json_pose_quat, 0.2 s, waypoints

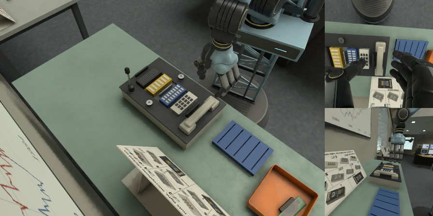R 558 -29 235, 0 0 -100, 25 97 0, 70, tips 0 -48 176, 30 45 178, 0 45 178, -30 45 178. Base. Camera 1115 102 899, -46 -30 -84, -50 87 -3
{"arm": {"position": [0.558, -0.029, 0.235], "rotation": [0.000, -0.125, -0.992, -0.002], "gripper": 0.070, "thumb": [0.000, -0.048, 0.176], "index": [0.030, 0.045, 0.178], "middle": [0.000, 0.045, 0.178], "ring": [-0.030, 0.045, 0.178]}, "base": [0.000, 0.000, 0.000]}

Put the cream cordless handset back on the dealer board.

{"done": true}
